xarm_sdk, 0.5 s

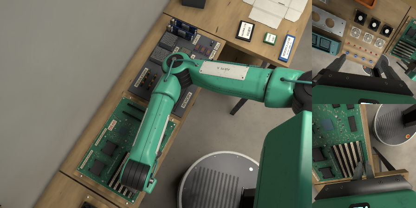R 471 55 52, 0 0 -100, -97 22 0, 11. L 511 334 224, 0 0 -100, 0 -100 0, 110. Base. Camera 399 97 981, 10 -33 -94, -96 -27 0
right.set_servo_cartesian([471.4, 55.4, 52.5, -179.8, 0.0, -102.9])
right.set_gripper_position(87)
left.set_servo_cartesian([510.6, 333.9, 223.9, 179.9, 0.1, 0.0])
left.set_gripper_position(850)
base.move(0.0, 0.0, 0.0)

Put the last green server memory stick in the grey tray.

right.set_servo_cartesian([472.0, 55.5, 33.2, -179.8, 0.0, -102.9])
left.set_servo_cartesian([510.6, 333.7, 224.0, 180.0, 0.1, 0.0])
